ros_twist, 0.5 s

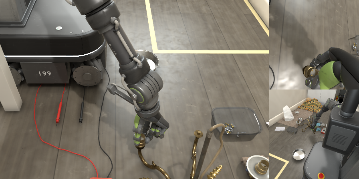R 333 -498 100, -27 -43 -86, 61 62 -49, 26, tips 16 30 112, 26 74 114, 7 71 114, -12 48 55, -26 46 51. Camera 267 -942 756, 6 70 -71, 100 -5 4

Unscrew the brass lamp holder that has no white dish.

twist: {linear: {x: -0.005, y: 0.000, z: 0.000}, angular: {x: 0.00, y: 0.01, z: 1.91}}
gripper: {position: 0.011}
thumb: {thumb_x: 0.000, thumb_y: 0.000, thumb_z: 0.000}
index: {index_x: 0.000, index_y: 0.000, index_z: 0.000}
middle: {middle_x: 0.000, middle_y: 0.000, middle_z: 0.000}
ring: {ring_x: 0.000, ring_y: 0.000, ring_z: 0.000}
little: {little_x: 0.000, little_y: 0.000, little_z: 0.000}
